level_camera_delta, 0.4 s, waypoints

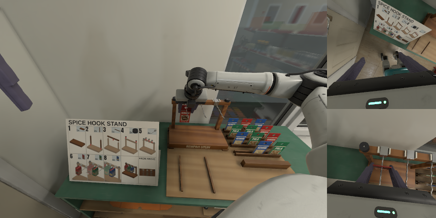R 122 379 510, 2 88 48, 100 0 -5, 58. L -303 108 134, 0 100 0, 87 0 50, 128. Base. Head -30 36. Camera 1386, 0 59 81, 100 0 0

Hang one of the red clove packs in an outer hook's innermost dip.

R501504514501500500515 L500500500 B500500500 E501500
